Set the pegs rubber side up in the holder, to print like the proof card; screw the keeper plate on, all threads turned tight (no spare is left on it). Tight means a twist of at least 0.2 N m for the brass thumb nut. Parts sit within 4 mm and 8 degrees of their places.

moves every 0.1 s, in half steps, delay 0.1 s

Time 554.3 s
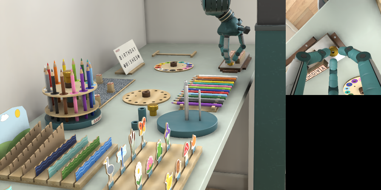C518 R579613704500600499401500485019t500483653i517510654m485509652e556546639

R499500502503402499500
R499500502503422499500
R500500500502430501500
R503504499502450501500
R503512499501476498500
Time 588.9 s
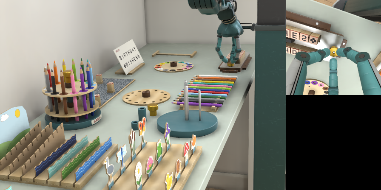C518 R579615704500600500446500416017t500483652i515508653m485508653e545542630

R498510499499550502500
R500508500499562502500
R500508500500572500500
R498508499500592500500
R498508499500610500500
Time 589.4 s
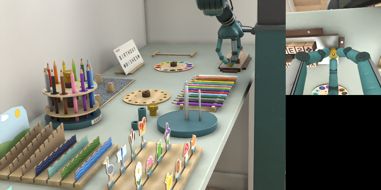C518 R579616704500600500416500445017t500483652i514508652m485509653e552544632

R499508502498622499500
R499508502498624499500
R497506503500626500500
R498502504500616500500t500501500i500500501m502499499
R500492500497572501500m503498499
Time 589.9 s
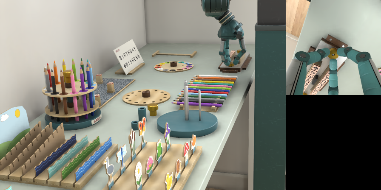C518 R579617704500600501410499544020t500482653i516509653m484509653e556548647

R498484499497528501500
R498486499t500504499i497498499m501499500
Rt500502499
Rt500500499i499500499m499501500
Rt500499500
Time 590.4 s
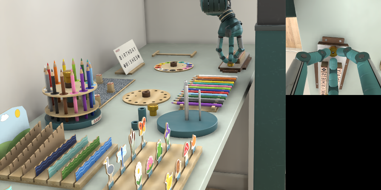C518 R579614704500600500429500570016t500484652i514508653m486508652e556549652

hold
Rt500499501i501501500m499501500
R500500500500476500500t500493500i506503500m494503500
R500500500500438500500t500493500i507504500m494504500
R500500500500412500500t500494500
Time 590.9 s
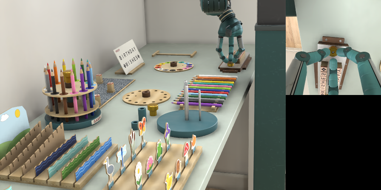C518 R579614705500600500425500566019t500482653i515509652m485509652e556549651

R500498500500404500500
R500500500501404498500
R501500498503404499500
R501504498502428501500
R498508499500466500500
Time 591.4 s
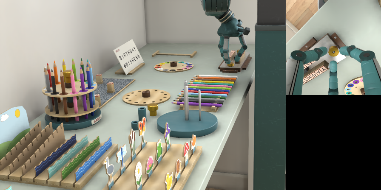C518 R579614705500600500401500489032t500476653i521512652m479512652e556546638

R498514499
R499516502
R502512501
hold
hold
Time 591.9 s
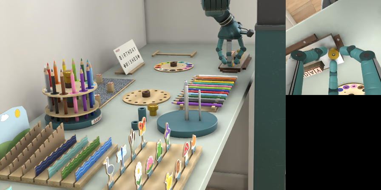C518 R579617705500600500403500474032t500476653i521512652m479512652e555545636

hold
Rt500501500
Rt500505500i496498500m504498500
hold
Rt500505500i496498500
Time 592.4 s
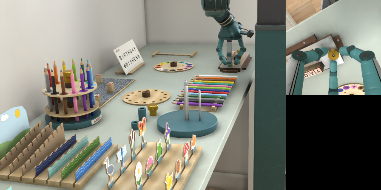C518 R579617704500600500403500474028t500479653i520511652m481511652e555545636

Rt500505500i496498500m504498500
Rt500501500i496498500m504498500
Rt500502499i499500500m501500500
Rt500512494i487492493m513493493
Rt500522488i475486483m524486483
Rt500527484i468482476m531482476
Rm530483478
hold
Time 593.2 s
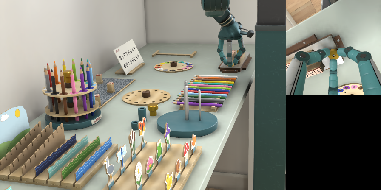C518 R579618704500600500403500474018t500483652i516509652m485509651e555545636

hold
Rm528484479
hold
hold
R498496499
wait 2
R500498500502504501500
R500498500500528500500
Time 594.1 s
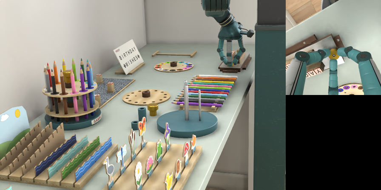C518 R579617704500600500403500474018t500484652i516509652m486508651e555545636

R497498501500554500500
R499498502500570500500
R497500501500574500500m526485481
R497506501500574500500t500519488i472484479m525485481
R497506501500574500500
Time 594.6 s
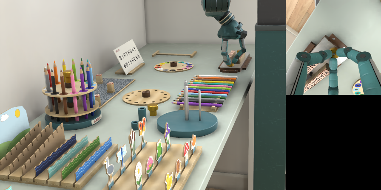C518 R579617704500600500402500519011t500488650i514508651m488507650e556547643

R497506501499574502500
R497506501499570502500
R497506501499546502500
R497506503500520500500
hold
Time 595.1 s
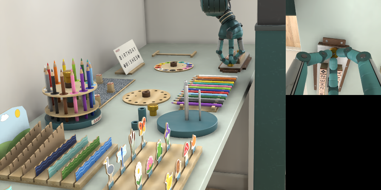C518 R579616704500600500427500569011t500488650i514508651m489507650e556549652

hold
R499500502500500500500
hold
hold
hold
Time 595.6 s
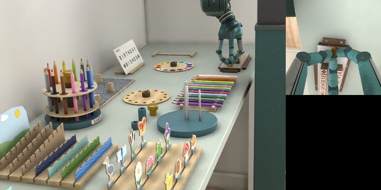C518 R579616704501600500428501569011t500488650i514508651m489507650e556549652

R500500500500500500500
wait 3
Rt500520488i472484479
Rt500517490i475486482m522487484
Rt500505497i488493493m509495494
Rt500492502i502501500m495503501
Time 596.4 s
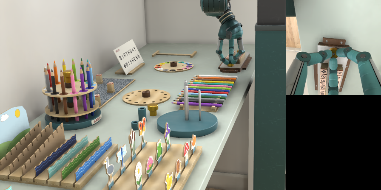C518 R579616704501600500427501569011t500488650i514508651m489507650e556549652

Rt500488503i507504502m490506503
Rt500486503i508505502m489507503
Rt500487503m492505502
Rt500496501i503502501m497502501
Rt500501500
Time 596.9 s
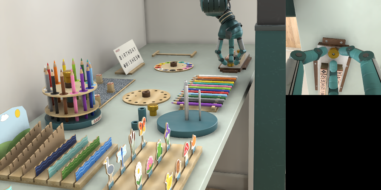C518 R579616704501600500428501569033t500475653i521512652m479512652e556549652

Rm501500500
Ri499500500
hold
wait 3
R500500500500502500500
R500502500501504503500
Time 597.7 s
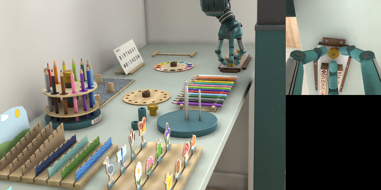C518 R579616704501600500428501569032t500475653i521512653m479512653e556549652

hold
R500500500500502500500
hold
hold
R500494500
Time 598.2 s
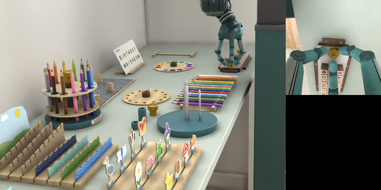C518 R579617704500600500429500571032t500475653i521512653m479512653e556549652

R499486502
R497486501500476500500
R497494501500438500500
R500500500500410500500
R500500500500402500500
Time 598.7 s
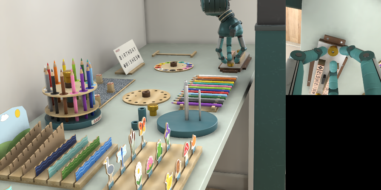C518 R579614705500600500412500548032t500475653i521512653m479512653e556548649

R501498498500404500500
R501500498500404500500
R500504500503428499500
R500510500503466499500
R500514500
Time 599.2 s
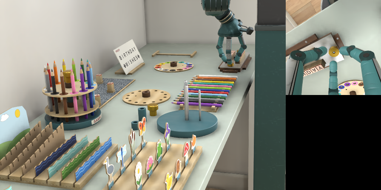C518 R579615704500600500403500475032t500475653i521512653m479512653e555545636

R500514500500500500500
R499510502
hold
hold
Rt500501500i499499500
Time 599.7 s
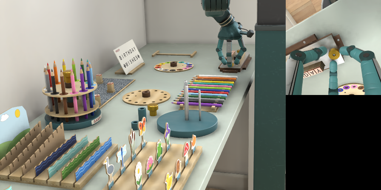C518 R579617705500600500403500474032t500475653i521512653m479512653e555545636

Rt500505500i495497500m504497500
Rt500505500
Rt500505500i495497500m504497500
Rt500505500i499500500m505497500
Rt500503500i500500499
Rt500500499m505497500
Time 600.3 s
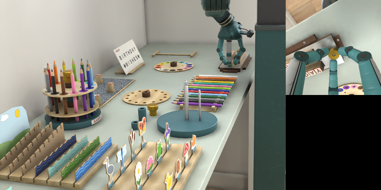C518 R579617704500600500403500474024t500480653i518510653m483510653e555545636

Rt500503499i496497498m502499499
Rt500513494i482490492m514492492
Rt500521490i474485485m522487485
Rm522487485
Ri475485484
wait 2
R500500500500528500500
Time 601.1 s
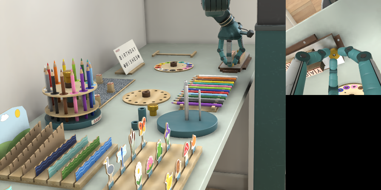C518 R579617705500600500403500474018t500483652i517510653m487508652e555545636

R500500500500558500500
R500500500500572500500t500520489i473484483m523487485
R498500499500574500500t500522487i470482479m525486482
R497500501500576500500t500525486i467481477m529484479
R498500504500576500500t500525485i468481476m532482476
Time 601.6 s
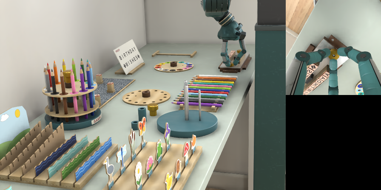C518 R579617704500600500402500518019t500484652i517510653m485509652e556547643

R499502502499576502500t500527484i470482477m530483477
R501508498499570502500t500521487i472484479m526485480
R501508498497546501500t500522486i471483478m526485479
hold
R498508499500508500500
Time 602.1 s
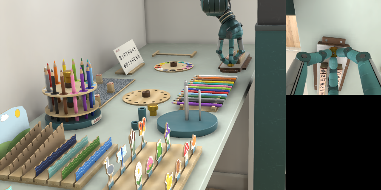C518 R579616705500600500428500569011t500487651i514508651m490506650e556549652

hold
hold
R499500502500500500500
hold
hold
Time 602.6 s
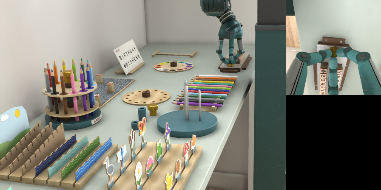C518 R579616705500600501428499569011t500487651i514508651m490506650e556549652

hold
R500500500500500500500
hold
hold
hold
hold
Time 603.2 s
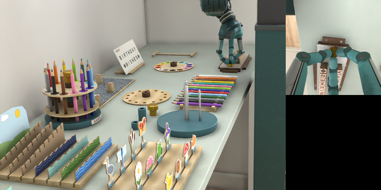C518 R579616705500600501427499568011t500487651i514508651m490506650e556549652

Rt500519489i474485482m523487483
Rt500506496i487493492m509495493
Rt500493501i502501500m494503501
Rt500489502i507504501m489506502
Rt500487503i509505502m487507503
Rt500489502m491505502
Rt500497501i503502501m497502501
Rt500501500
